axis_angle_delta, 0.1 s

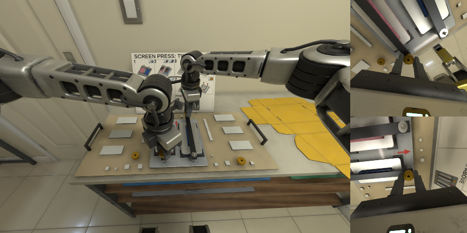R 525 -70 902, 0 0 -100, 99 13 0, 25. L 327 28 903, 0 -1 -100, -77 -64 0, 27. Base. Camera 124 -3 1231, 75 -2 -66, -3 -100 0

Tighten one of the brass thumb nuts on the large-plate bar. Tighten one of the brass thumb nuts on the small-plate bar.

right position: 0.0 0.0 0.1; rotation: 0.00 0.00 -1.00 28.5; gripper: 2.1
left position: -0.1 0.1 0.0; rotation: 0.00 0.00 -1.00 28.5; gripper: 2.1
base: 0.0 0.0 0.0
